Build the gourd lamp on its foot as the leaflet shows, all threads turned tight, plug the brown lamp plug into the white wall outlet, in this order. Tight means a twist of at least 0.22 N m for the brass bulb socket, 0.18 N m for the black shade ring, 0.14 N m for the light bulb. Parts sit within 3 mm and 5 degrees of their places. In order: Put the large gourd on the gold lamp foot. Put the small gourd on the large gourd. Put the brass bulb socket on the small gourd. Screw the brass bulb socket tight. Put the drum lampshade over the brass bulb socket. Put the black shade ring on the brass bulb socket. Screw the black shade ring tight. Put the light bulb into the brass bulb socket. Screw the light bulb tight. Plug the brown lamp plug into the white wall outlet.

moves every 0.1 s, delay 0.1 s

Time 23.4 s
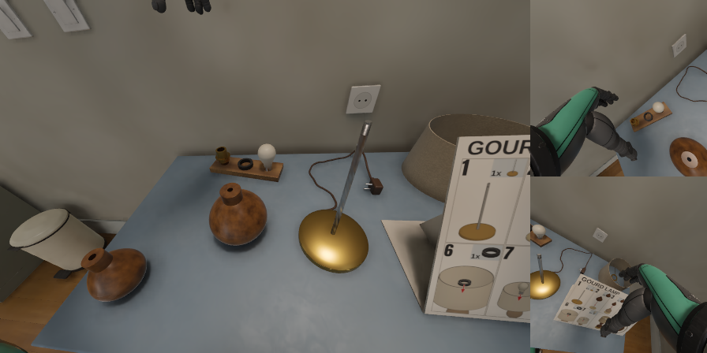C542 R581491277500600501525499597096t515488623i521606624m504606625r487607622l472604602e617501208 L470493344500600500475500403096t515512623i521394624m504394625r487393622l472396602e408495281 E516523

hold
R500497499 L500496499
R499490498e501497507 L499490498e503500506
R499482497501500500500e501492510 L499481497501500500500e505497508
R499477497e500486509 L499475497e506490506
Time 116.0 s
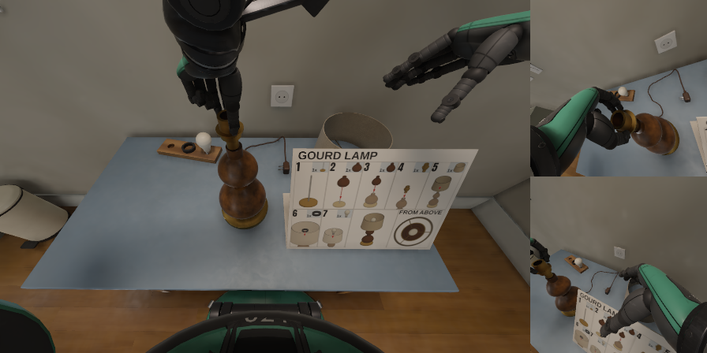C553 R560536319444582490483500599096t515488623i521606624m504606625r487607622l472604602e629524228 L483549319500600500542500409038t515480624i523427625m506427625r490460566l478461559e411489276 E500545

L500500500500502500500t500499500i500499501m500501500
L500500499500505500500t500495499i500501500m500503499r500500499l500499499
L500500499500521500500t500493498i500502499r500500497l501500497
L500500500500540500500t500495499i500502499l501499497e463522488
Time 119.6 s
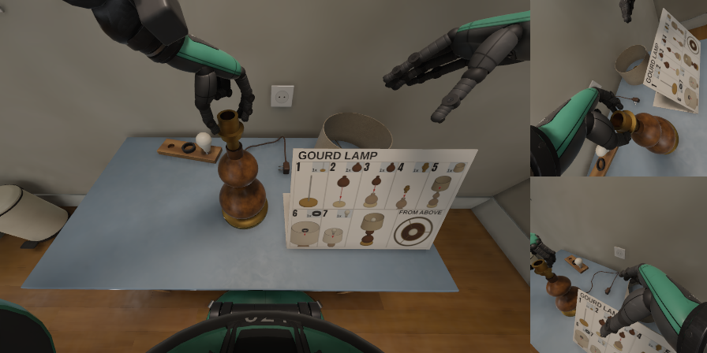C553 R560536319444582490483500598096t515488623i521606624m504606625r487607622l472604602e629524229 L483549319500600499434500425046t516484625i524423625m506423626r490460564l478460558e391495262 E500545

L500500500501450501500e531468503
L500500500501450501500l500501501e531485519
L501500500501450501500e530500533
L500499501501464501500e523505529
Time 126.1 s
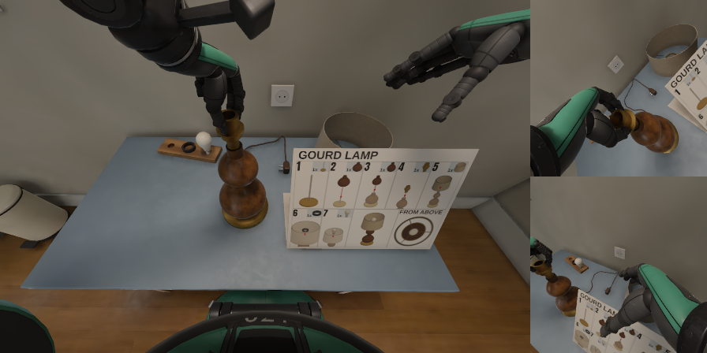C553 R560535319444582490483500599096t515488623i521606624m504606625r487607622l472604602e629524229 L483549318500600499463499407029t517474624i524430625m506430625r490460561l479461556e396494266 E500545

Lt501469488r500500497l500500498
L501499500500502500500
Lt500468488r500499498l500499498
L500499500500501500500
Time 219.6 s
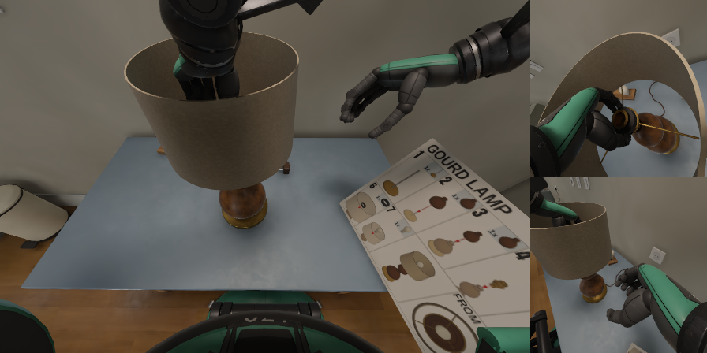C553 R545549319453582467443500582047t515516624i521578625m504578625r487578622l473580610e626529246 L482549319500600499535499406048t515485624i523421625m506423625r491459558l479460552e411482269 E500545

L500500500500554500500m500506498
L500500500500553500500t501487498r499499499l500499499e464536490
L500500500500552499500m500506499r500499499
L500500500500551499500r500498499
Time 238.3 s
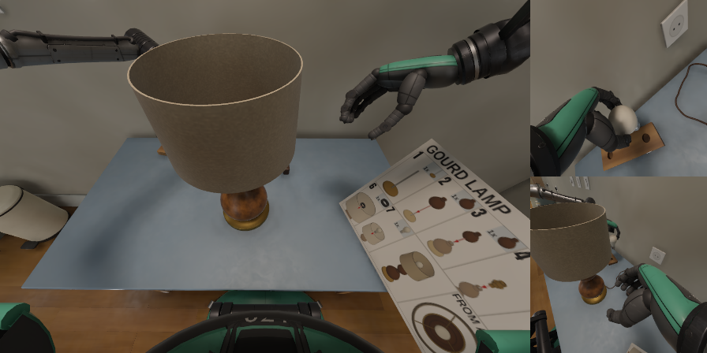C553 R545549319453582467442500582047t515516624i521578625m504578625r487578622l473580610e626530246 L448580382500600500484500401049t515487624i524422625m507424625r490457556l478458551e403514285 E500545

L515446500500491500500
L517448498499490500500
L518448496499490500500
L519448494500491500500e518474498
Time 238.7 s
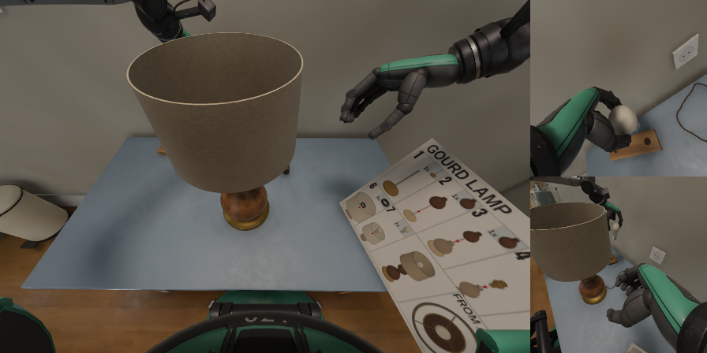C553 R545549319453582467442500582047t515516624i521578625m504578625r487578622l473580610e626530246 L455558382500600500498500400049t515487624i524422625m507424625r490457556l478458551e408505284 E500545

L519449492500491500500
L520449491500491501500
L521451488500491500500
L522452486500490500500e523477495
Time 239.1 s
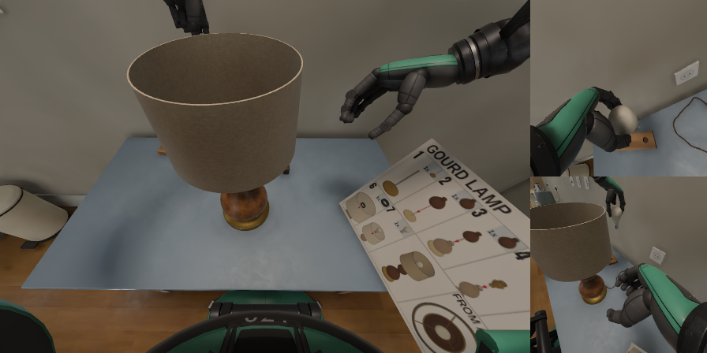C553 R545549319453582467442500582047t515516624i521578625m504578625r487578622l473580610e626530246 L463537378500600500511500401049t515487624i524422625m507424625r490457556l478458551e415495283 E500545

L523453483499490500500
L524455481499491501500
L524458477500491500500
L524460474500491500500
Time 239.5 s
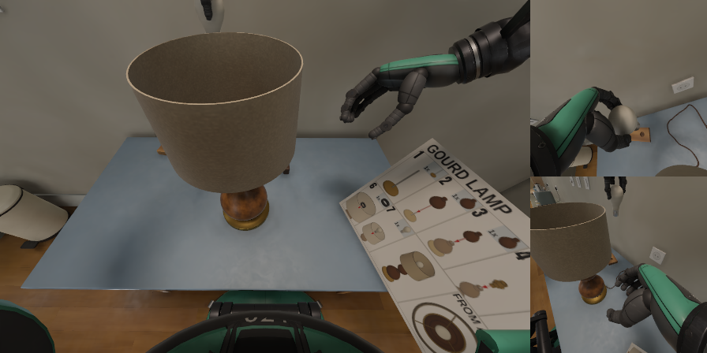C553 R545549319453582467442500582047t515516624i521578625m504578625r487578622l473580610e626530246 L472518371500600500525500403049t515487624i524422625m507424625r490457556l478458551e425486281 E500545

L524463470500491500500e522479487
L525466467499491500500
L525470463499491500500
L524475460499491500500
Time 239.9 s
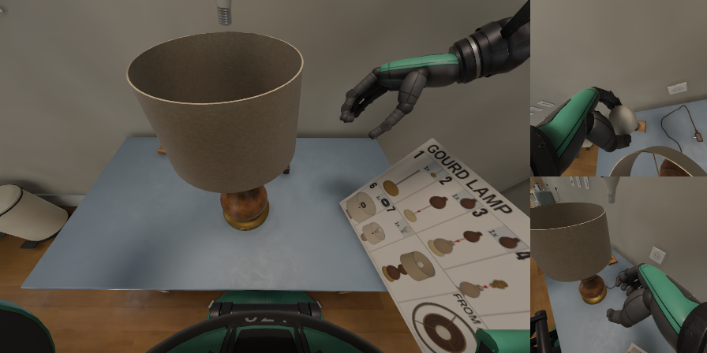C553 R545549319453582467442500582047t515516624i521578625m504578625r487578622l473580610e626530246 L482503358500600500538500407049t515487624i524422625m507424625r490457556l478458551e433478276 E500545

L520482457500491501500
L516488454500491501500e505484480
L511495452499491500500e497488483
L505501451499491500500e489493488
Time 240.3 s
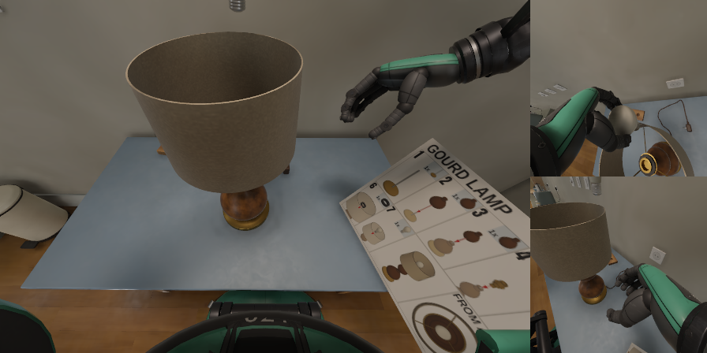C553 R545549319453582467442500582047t515516624i521578625m504578625r487578622l473580610e626530246 L490496340499600501550501413049t515487624i524422625m507424625r490457556l478458551e437471269 E500545

L497509454499491500500e483496489
L492515459499492500500t502485499e481496487
L489522467499493500500e480498489
L488527474499494500500e480501493
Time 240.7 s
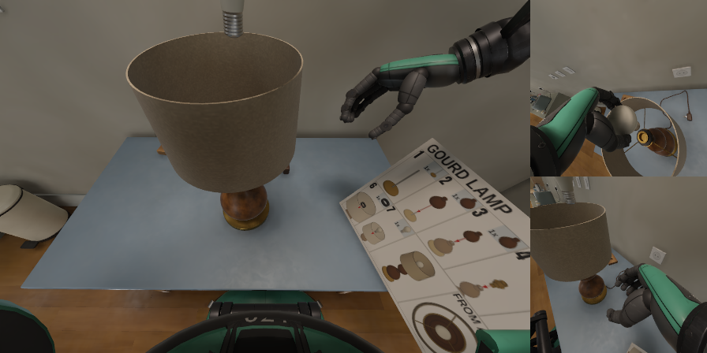C553 R545549319453582467442500582047t515516624i521578625m504578625r487578622l473580610e626530246 L489501322500600501560501420049t515487624i524422625m507424625r490457556l478458551e431469263 E500545

L490532484e483504498
L493534492499498500500e488505501
L496531497
L499525499
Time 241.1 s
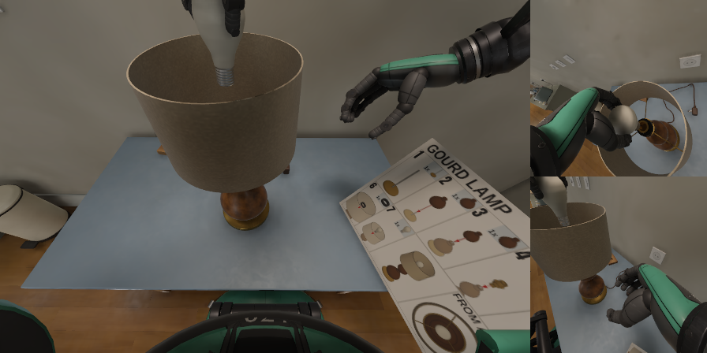C553 R545549319453582467442500582047t515516624i521578625m504578625r487578622l473580610e626530246 L486514316500600500564501423049t516488624i524422625m507424625r490457556l478458551e424470261 E500545

L500517500499500500500
L500511500
hold
hold
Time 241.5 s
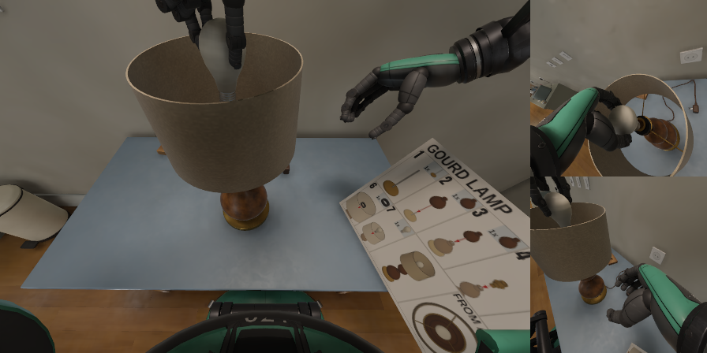C553 R545549319453582467442500582047t515516624i521578625m504578625r487578622l473580610e626530246 L486521316500600499564500423049t516488624i524422625m507424625r490457556l478458551e423471263 E500545

hold
L499501500500500499500
L498503500
L497506501501500498500
L496508502501500496500t500485498m500507499
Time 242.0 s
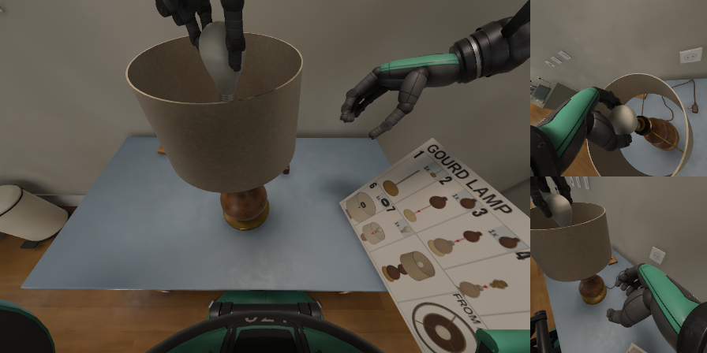C553 R545549319453582467442500582047t515516624i521578625m504578625r487578622l473580610e626530246 L485521316500600499564499423049t516488624i524422625m507424625r490457556l478458551e422472263 E500545

L495509502500500496500
L495508502500500496500
L496506502501500497500e489509506
L497504501e491509508
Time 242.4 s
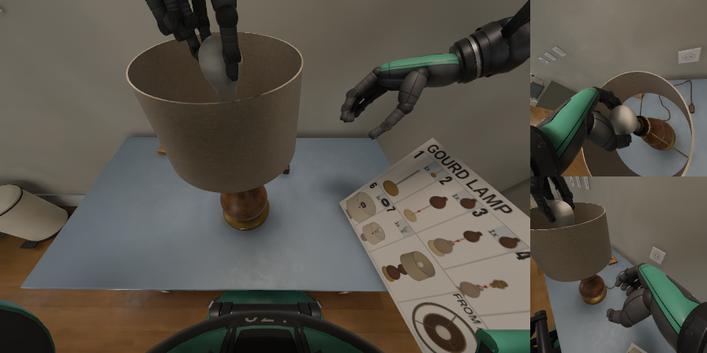C553 R545549319453582467442500582047t515516624i521578625m504578625r487578622l473580610e626530246 L484525317506600500564496423049t515487624i524422625m507424625r490457556l478458551e418474264 E500545

L498502500500500499500
L499501500
hold
hold
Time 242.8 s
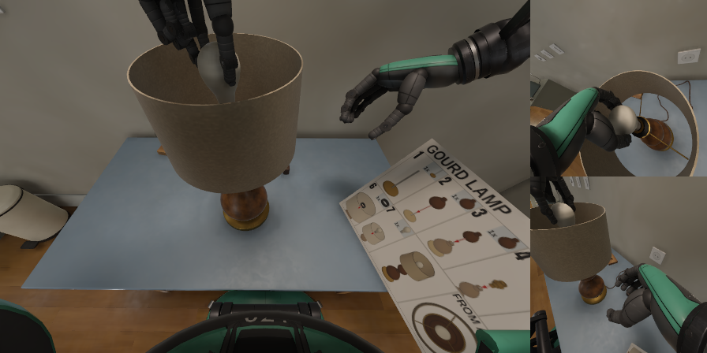C553 R545549319453582467442500582047t515516624i521578625m504578625r487578622l473580610e626530246 L483527317508600501564495423049t515487624i524422625m507424625r490457556l478458551e415476266 E500545

L501499500500500501500
L501500500
L500501500500500501500
L500503500499500501500
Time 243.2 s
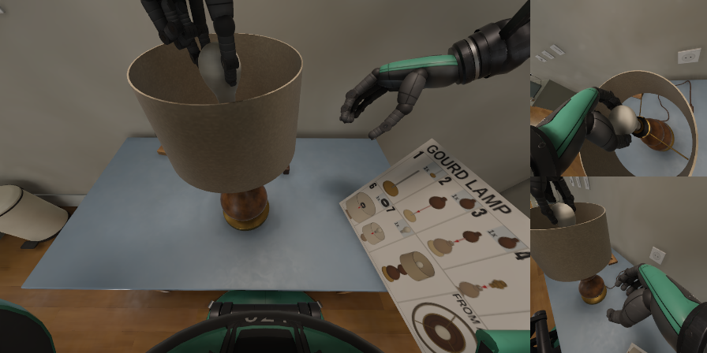C553 R545549319453582467442500582047t515516624i521578625m504578625r487578622l473580610e626530246 L483527317507600501564496423049t515487624i524422625m507424625r490457556l478458551e416476266 E500545

L500505500
L500507500
L500508500
L500508500
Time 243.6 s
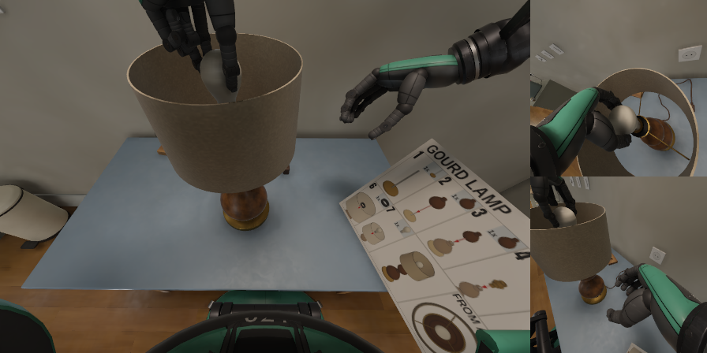C553 R545549319453582467442500582047t515516624i521578625m504578625r487578622l473580610e626530246 L483529317506600500564496423049t515487624i524422625m507424625r490457556l478458551e416477267 E500545

L500506500
L500503500
hold
hold
hold
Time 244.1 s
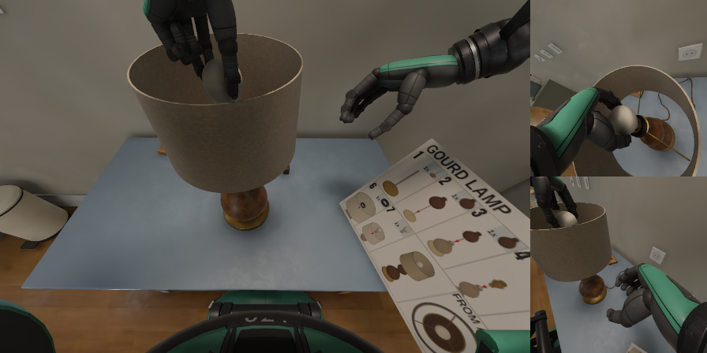C553 R545549319453582467442500582047t515516624i521578625m504578625r487578622l473580610e626530247 L483531317506600500564496423049t515488624i524422625m507424625r490457556l478458551e416477268 E500545

L500500500500502500500
L500500500500507500500
L500501502500526500500
L501501503500545500500e463521495
L501501504500555500500
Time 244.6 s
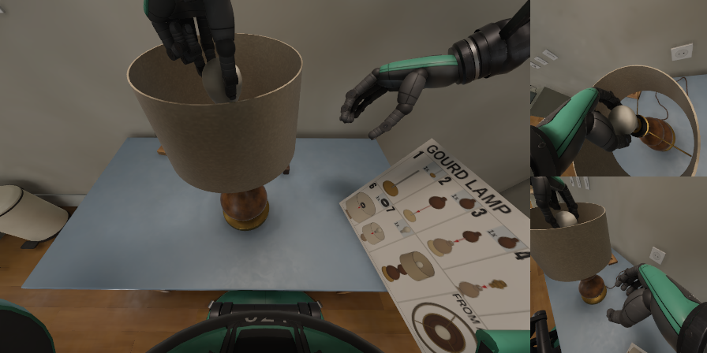C553 R545549319453582467442500582047t515516624i521578625m504578625r487578622l473580610e626530246 L483531318505600499551496414049t514488624i524422625m507424625r490457556l478458551e412479267 E500545

L502501504500557500500
L503501503500557499500e466536498
L503501503500558499500
L503501502500558499500
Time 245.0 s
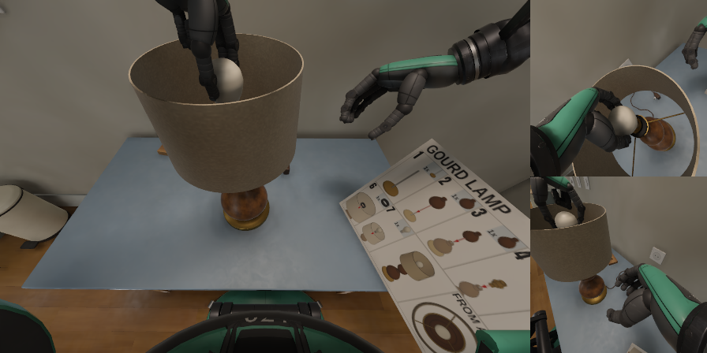C553 R545549319453582467443500582047t515516624i521578625m504578625r487578622l473580610e626530247 L484531319502600495474496404049t514488624i524423625m506425625r490457556l478458551e397492266 E500545

L503501502500557499500e494527513
L503501501500557499500
L503501500500557499500
L503501499499558500500e521514529
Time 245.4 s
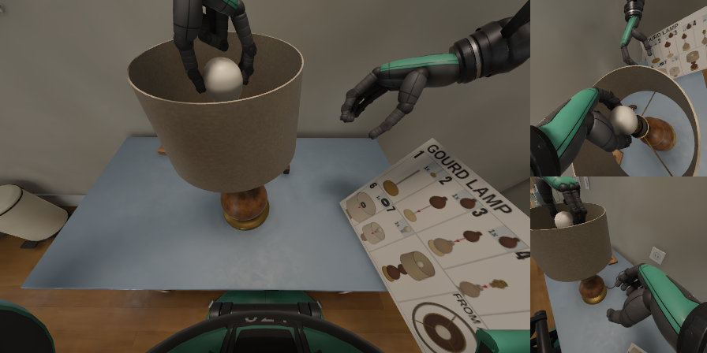C553 R545549319453582467443500582047t515516624i521578625m504578625r487578622l473580610e626530247 L485531319498600495412496454049t515488624i524423625m507425625r490457556l478458551e393504271 E500545

L503501499499558500500
L503501498499558500500e534509531
L502501497499558500500
L501501496499558500500e542503526
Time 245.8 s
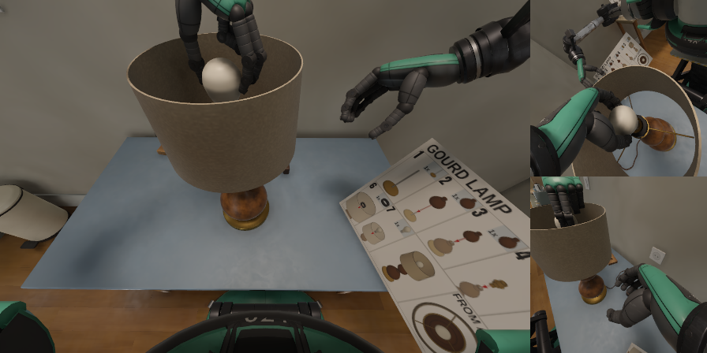C553 R545549319453582467443500582047t515516624i521578625m504578625r487578622l473580610e626530246 L485531319495600498406496533049t516488624i524423625m507425625r490457556l478458551e403509283 E500545

L501501496499557501500e544500522
L500501496499550501500e540497517
L500501496500543501500e532478505
L501500496500540501500e530449488
